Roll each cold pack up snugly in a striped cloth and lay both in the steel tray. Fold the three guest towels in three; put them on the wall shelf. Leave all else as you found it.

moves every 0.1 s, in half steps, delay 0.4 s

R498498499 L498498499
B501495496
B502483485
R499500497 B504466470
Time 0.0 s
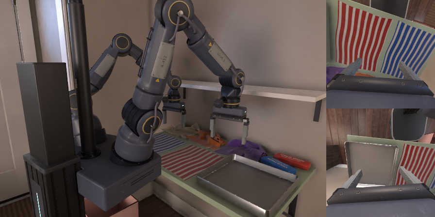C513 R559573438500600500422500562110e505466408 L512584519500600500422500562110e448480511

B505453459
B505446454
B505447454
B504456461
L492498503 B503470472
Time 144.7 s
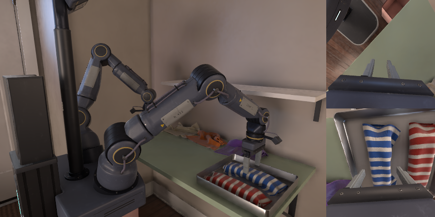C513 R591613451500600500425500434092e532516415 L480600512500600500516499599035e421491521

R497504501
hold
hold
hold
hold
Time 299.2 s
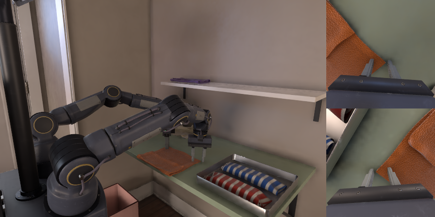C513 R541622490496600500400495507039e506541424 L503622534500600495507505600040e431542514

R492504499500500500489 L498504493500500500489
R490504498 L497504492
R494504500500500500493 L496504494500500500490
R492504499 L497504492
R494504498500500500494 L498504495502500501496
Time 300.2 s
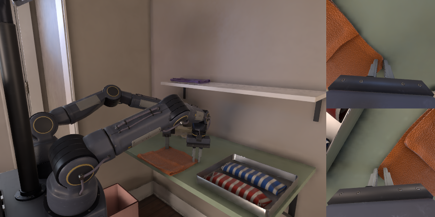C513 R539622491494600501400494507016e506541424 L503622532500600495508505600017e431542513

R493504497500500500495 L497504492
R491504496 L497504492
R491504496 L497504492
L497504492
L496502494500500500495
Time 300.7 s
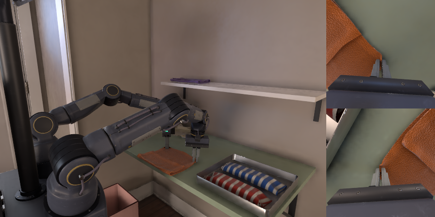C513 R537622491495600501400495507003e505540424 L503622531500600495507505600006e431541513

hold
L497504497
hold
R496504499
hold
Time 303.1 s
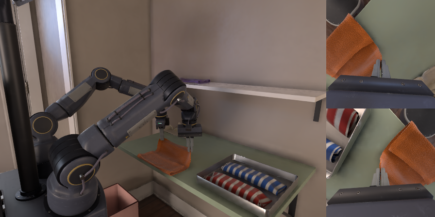C513 R530605485507600506400506507003e501520413 L496605524507600507507493599004e420520511

R469490473510500491500 L469488475511500489500
R469494473508500490500 L471492474511500489500
R469500475509500488500 L469498473511500489500
R471504476509500488500 L469504473509500488500
R471508474509500488500 L471510476509500488500
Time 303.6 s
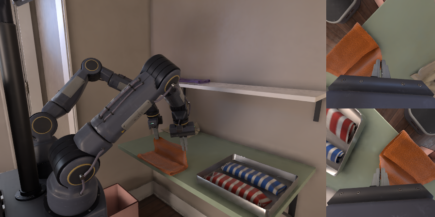C513 R523601479516598514401515508003e496509404 L489602518516598514506485599004e411509507

R471512474509500488500e482480487 L471514476511500489500
R472516477511500489500 L472518477510500491500e496484477
R474518477511500489500 L474518477510500491500e500486477
R477522481508500490500 L475520480507500492500
R477524481505500491500 L477522481507500492500
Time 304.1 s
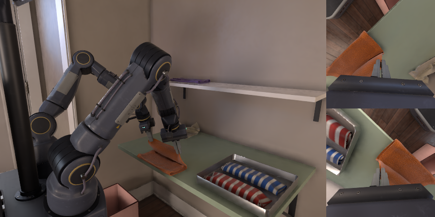C513 R515603472526594522403524510003e489501398 L481603512526594522504476597004e404500502

R479528481505500493500 L480528484507498492500
R480530484507500494500 L480532484507500492500
R484530485507500494500 L482530485507500494500
R487528489505500493500 L487528489504500495500
R489520494 L492520493503500497500
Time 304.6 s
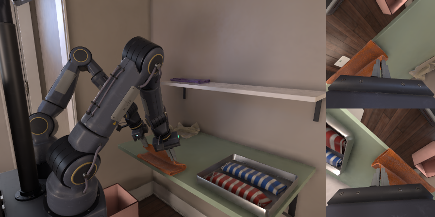C513 R509608467533590528406531512003e484497399 L475608506533590529502469595004e405496495

R493512495503502497500 L493514497503500497500
hold
R498500499501500498500
L498498499500498500500
hold
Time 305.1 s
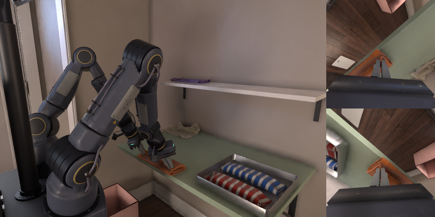C513 R506615465537587532407535513003e483498404 L472616504537587532501465594004e411497488

hold
hold
hold
hold
R499500497500500500521 L498500499500500500520
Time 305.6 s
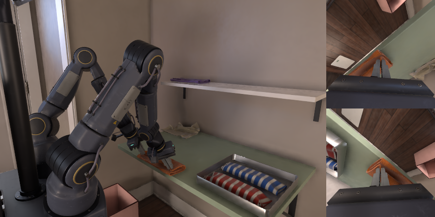C513 R506616465538587533407535513003e484498404 L472616503537587533500464593004e412497488

hold
hold
hold
hold
hold
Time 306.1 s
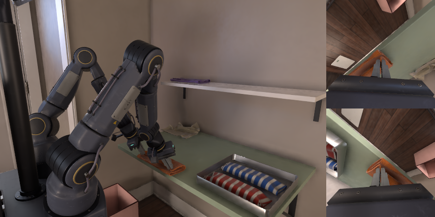C513 R506616464538587533407535513003e484498404 L472616503537587533500465594004e412497488

hold
hold
R498498499
R497498497 L496498499
R494500493 L491500495
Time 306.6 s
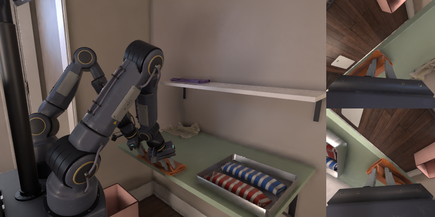C513 R506616464538587533407535513024e484498404 L472616503537587533500464593024e412497488

R488502487 L484500492
R484502481 L479502488
R481502478 L476502484
R479502475500500500503 L472502483500500500503
R481500478 L474500484
R481498482501500498505 L478498485501502498505
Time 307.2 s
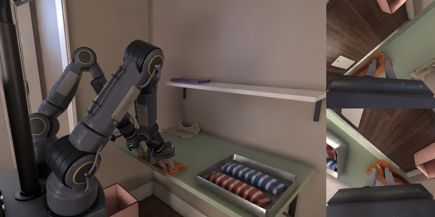C513 R505616463538587532407535513024e484498403 L470616503537587533500464593024e411497488

R482498485498492493500 L482498485506510500500
R482496487496484488508 L484496485512516502503
R483494489495480485500 L487492484515520501500
R485492490495480485503 L487490484515520501503
R486490492495480485500 L490492488516520502500
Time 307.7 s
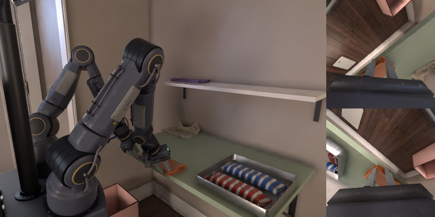C513 R500617458538586533408536513024e484498401 L464617499538586533501464593029e409495488

R486490497495480485504 L493492489516520502504
R489494500496480483500 L497494490516520502500
R493496502496480483503 L500496494518520503503
R495498502496482483500 L502498494518518503500
R494498504496484483503 L502498494518516503503
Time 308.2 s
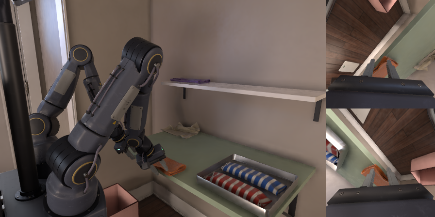C513 R496615455543583536412547497035e483497400 L461615495542583537516453587035e409495487

R492498505494482483500 L505498493518516503500e519504477
R491498507494482483504 L505498491518518503504e520504475
R493498508494482481500 L506498489518518503500e521506478
R492498510496482481503 L507498492518518503503
R490500509496484483500 L507500492518518503500
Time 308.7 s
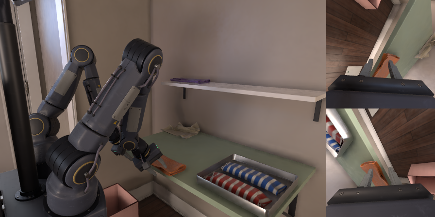C513 R494614456548578540422559480045e483498404 L462614493547577542532441574045e412495484

R490500509494484483500 L508500490518516503500
R490500509494484483500e491510535 L506500489516516502500
R493500508497486486503e493508529 L505500491515514501503
R493500506497490490500e497508520 L505502493510510502500
R497500503498494493500e498506512 L504500495506506500500
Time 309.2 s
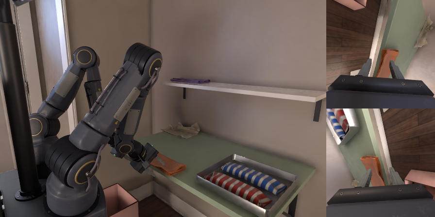C513 R492614458553572545437569465052e483500410 L464614491553571546544431557052e417497479

hold
L498498499502500501500
hold
L498500499
hold
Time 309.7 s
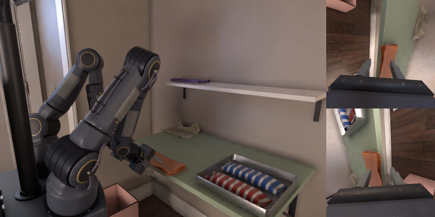C513 R491615460556567548449574456055e481502417 L466615489557567548551426544055e422499475

R501502503 L501502503
R504506506 L504504506
R511512511 L511510511
R516516515501500498500 L516516515501500498500
R521518519 L521520519
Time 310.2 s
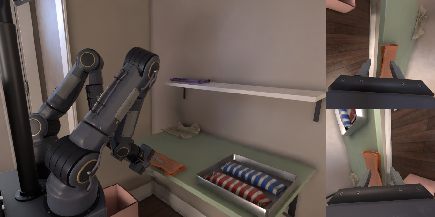C513 R491615460556567548449574456055e481502417 L466615489556567549551426543055e422499475

R521520519503500499500 L520520520501500498500
R520520516 L519518518
R518518515503500499500 L516518515501500498500
R513514511 L513516511
R510514508501500498500 L510514508503500497500
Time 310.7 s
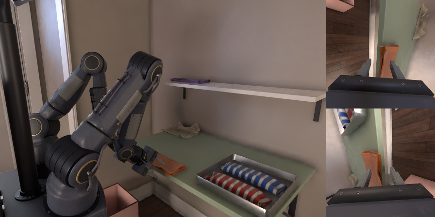C513 R495618463557566549450575456055e484506420 L469618493557566549551425543055e425503477

R506512507501500498500 L506512507
R503510503 L503512503
R500510500501500498500 L502510501
R498508499 L499508497
hold
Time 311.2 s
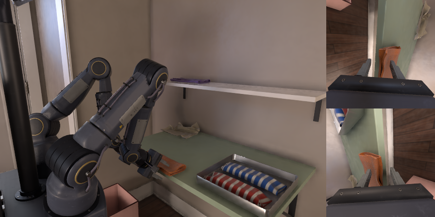C513 R499623467557565550451576457055e488511423 L474623496558565550549424542055e430508480

R497502497 L497500497
R493500495 L493500495
R490500492 L490500492e504500491
R486500491 L488500491
R489500489 L488500491
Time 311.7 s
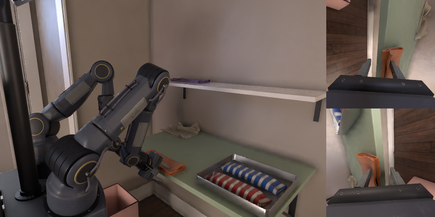C513 R500625467558564550452577458055e489514425 L474625497558564550549423542055e432511481

R492500493 L490500492500498500500
R493500495 L491500495
L495500496
hold
hold
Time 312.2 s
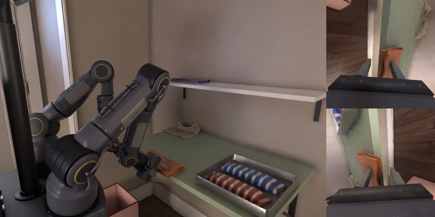C513 R498625466558564550452577458055e489515426 L472625495558564550549423542055e433511479

R500496500500500500493 L502496501500502500493
R502492501499500502487 L505494504497502501487
R503490503 L505492504
R503492503500500500490 L503492503500500500481
R503494503 L502494501
R502494501500500500491 L500496500500500500492
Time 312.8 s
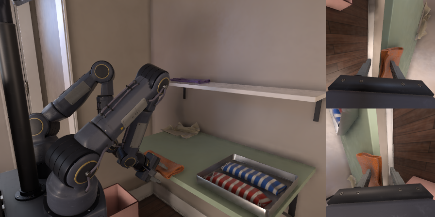C513 R497625465558564550451577458055e489515426 L472625495558564550548423542055e433511478

R502494501 L499494502
R500496500499500502494 L499494502499500502492
R502494501 L499494502
R500494500500500500492 L498496499499500502492
R500494500 L500494500
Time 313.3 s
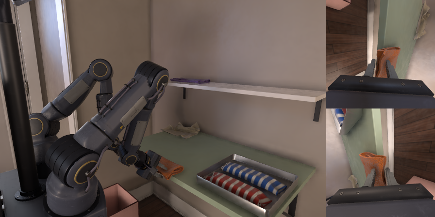C513 R498623466558564550452577458027e488512424 L473623496558564550548423542029e431509479

R500494500500500500492 L498496499500500500491
R500492500 L498494499
R500494500 L496496500
R500494500 L497496501
R500498500
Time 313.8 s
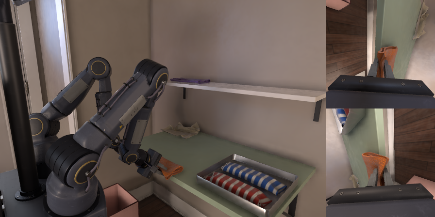C513 R499622466558564550451577458016e488511422 L473622496558564550549423542017e429507479

hold
R498500499500500500495 L497500501500498500495
hold
hold
hold
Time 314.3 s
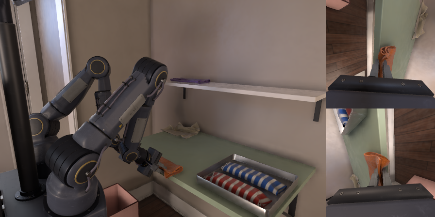C513 R499620467558564550451577458011e487510421 L474621496558564550549423542011e429506479

L498498499500500500495
L496500499499500502495
R501500498498500499495
R501500498498500499495 L497500501
R499498497500502500495
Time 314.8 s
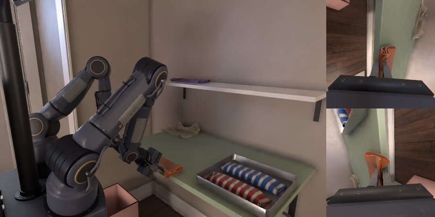C513 R499621467558564550451577458011e487510421 L474621496558564550548423542009e429506479

hold
hold
hold
hold
hold
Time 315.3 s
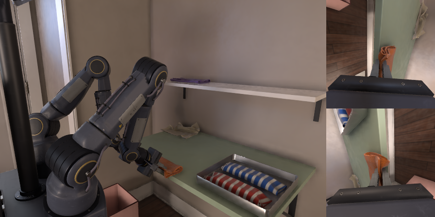C513 R499620467558564550451577458009e487509421 L474621496558565550549424542009e428506479

hold
R498496499 L496496499501500498500
R499488497501500498500 L496488499
R497476497501500496500 L494476498501498496500
R497464497502500494500e479472483 L494464498503498497500
R496452499504500495500e472462472 L496450499504498495500
R498440499504500495500e471454459 L498440499504500495500
R502432501504500495500e468450449 L499432502504500495500
R503428503504500495500 L500428504504500495500
